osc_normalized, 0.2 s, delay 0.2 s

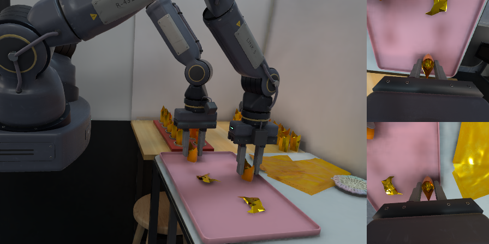R 567 -175 30, 0 0 -100, 100 -2 0, 32. L 460 -40 30, 1 0 -100, -100 -4 -1, 32. Base. Camera 201 -862 322, 26 94 -24, 97 -25 8

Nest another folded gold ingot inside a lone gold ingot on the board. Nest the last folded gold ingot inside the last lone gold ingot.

[-0.023, 0.057, 0.239, 0.000, 0.000, 0.000, 0.43, 0.011, 0.091, 0.245, 0.000, 0.000, 0.000, 0.43, 0.000, 0.000, 0.000]
